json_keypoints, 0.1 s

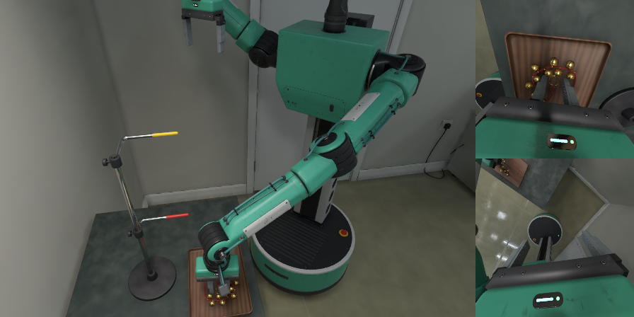R 437 -244 565, 0 0 -100, 0 -100 0, 110. L 768 42 16, 1 1 -100, 63 -78 0, 31. Camera 1103 350 815, -65 -47 -60, -58 81 0
{"right": {"points": [437.6, -244.4, 684.9, 437.5, -179.1, 565.1, 437.3, -309.1, 564.7]}, "left": {"points": [767.4, 41.1, 136.0, 784.7, 22.0, 16.0, 752.3, 61.7, 15.9]}}

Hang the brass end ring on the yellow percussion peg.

{"right": {"points": [438.7, -244.2, 684.6, 438.6, -179.0, 564.7, 438.4, -309.0, 564.5]}, "left": {"points": [767.4, 40.8, 130.8, 780.8, 26.4, 10.8, 756.0, 56.9, 10.8]}}
